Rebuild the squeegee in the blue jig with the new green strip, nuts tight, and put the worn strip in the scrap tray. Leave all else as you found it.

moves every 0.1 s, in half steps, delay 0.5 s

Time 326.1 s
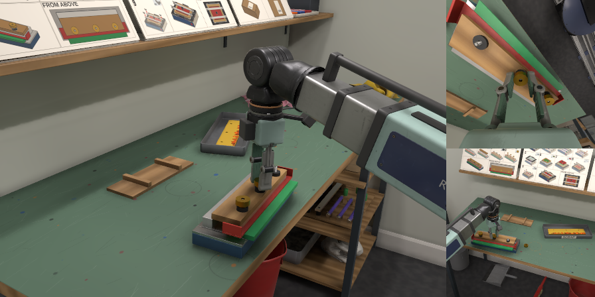C521 R522595453500600500524500403026e538544435

R500500500500650500500
R500500500500650500500
R500500500500650500500
R500500500500650500500
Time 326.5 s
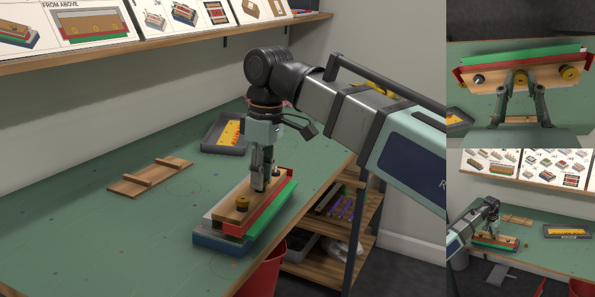C521 R522595453500600500440500420026e538544435

R500500500500652500500
R500500500500652500500
R500500500500650500500
R500500500500650500500
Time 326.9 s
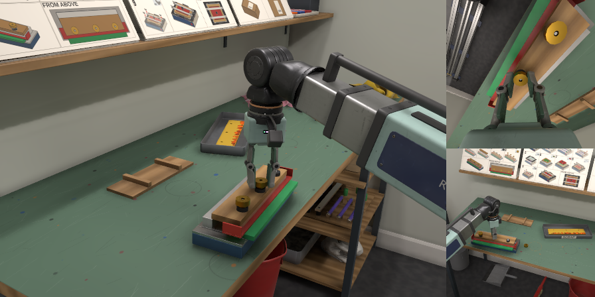C521 R522595453500600500401500485026e538544435

R500500500500650500500
R500500500500650500500
R500500500500642500500
R500500500500600500500
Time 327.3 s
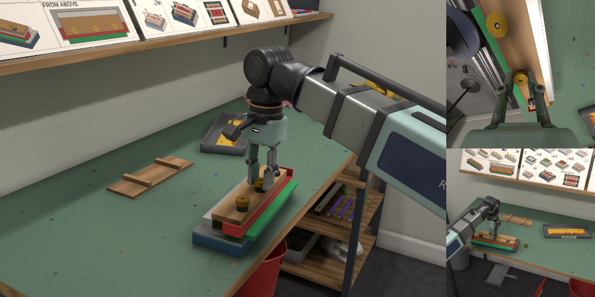C521 R522595453500600500435500576026e538544435

R500500500500554500500
hold
hold
hold
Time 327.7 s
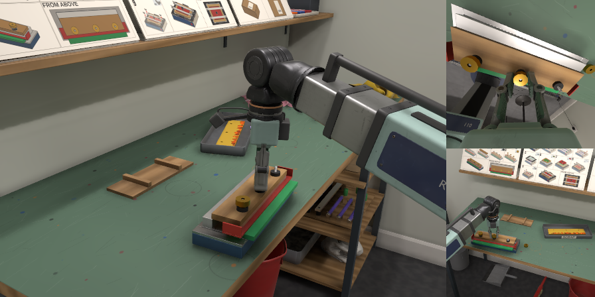C521 R522595453500600500507500600026e538544435

hold
R500500500500450500511
R500500500500400500500
R500500500500364500500
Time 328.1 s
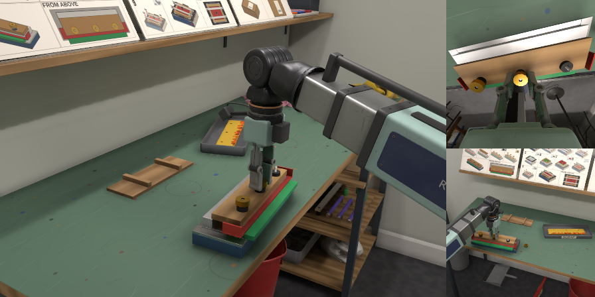C521 R522595453500600500558500581026e538544435

R500498500500354500500
R500500500500352500500
R500500500500350500500
R500500500500350500500
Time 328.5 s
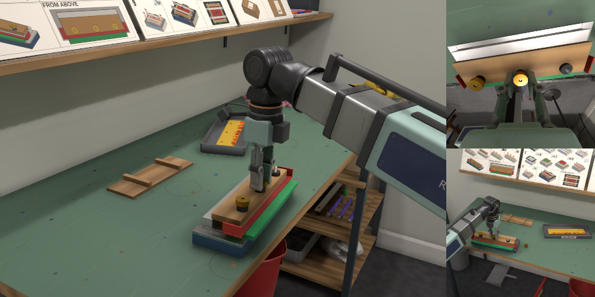C521 R522595453500600500547500588025e538544435

R500500500500350500500
R500500500500350500500
R500500500500350500500
R500500500500350500500
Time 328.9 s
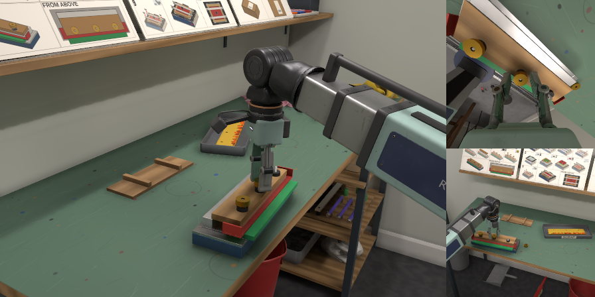C521 R522595453500600500464500593037e538544435

R500500500500350500500
R500500500500350500500
R500500500500350500500
R500500500500350500500
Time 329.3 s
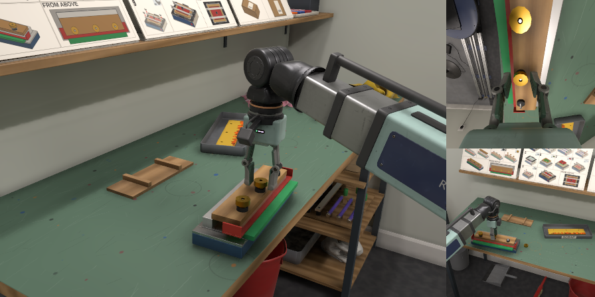C521 R522595453500600500405500530037e538544435

R500500500500350500500
R500500500502350500500
R500500500502350500500
R500500500502350500500
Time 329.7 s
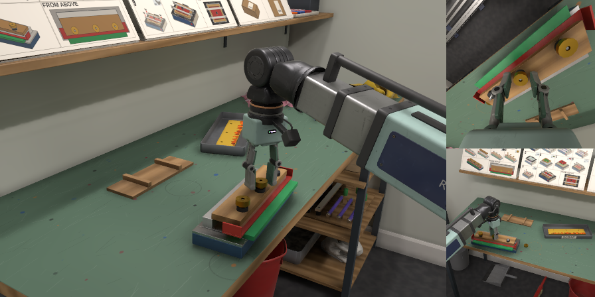C521 R522595453499600500417499445037e538544435

R500500500500350500500
R500500500500350500500
R500500500500358500500
R500500500500398500500
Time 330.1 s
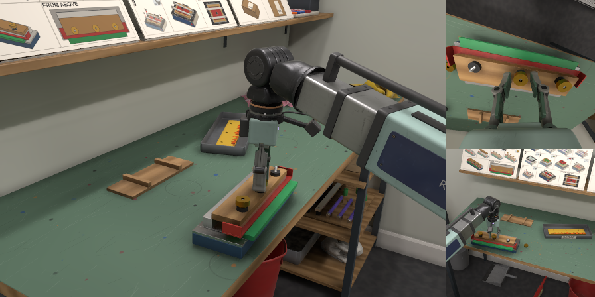C521 R522595453500600500491500400037e538544435

R500500500500454500479
R500500500500530500500
R500500500500592500500
R500500500500632500500
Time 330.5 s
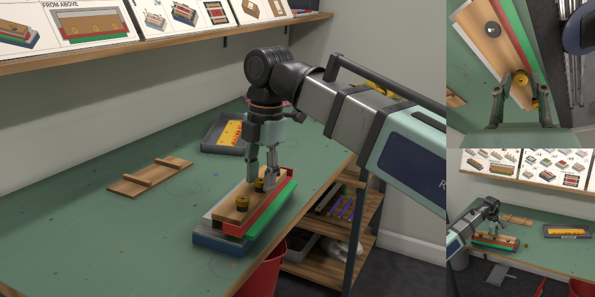C521 R522595453500600500563500423037e538544435

R500500500500646500500
R500500500500650500500
R500500500500650500500
R500500500500650500500
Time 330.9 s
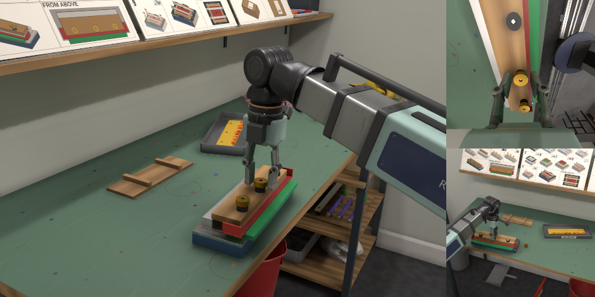C521 R522595453500600500583500445033e538544435

R500500500500650500500
R500500500498650500500
R500500500498650500500
R500500500498650500500
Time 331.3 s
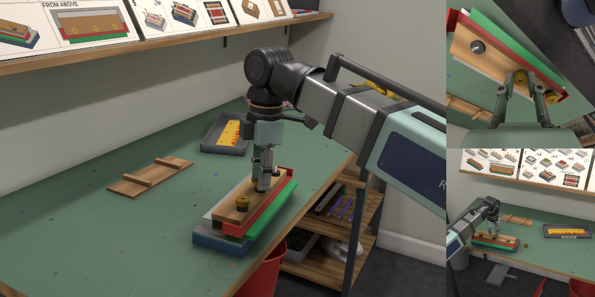C521 R522595453500600500513500401026e538544435

R500500500500650500500
R500500500500650500500
R500500500500650500500
R500500500500650500500
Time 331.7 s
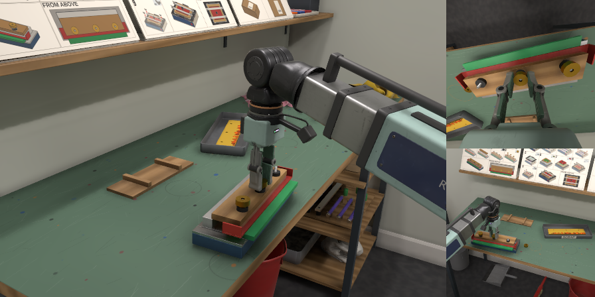C521 R522595453500600500431500427026e538544435

R500500500500648500500
R500500500500638500500
R500500500500626500500
R500500500500604500500
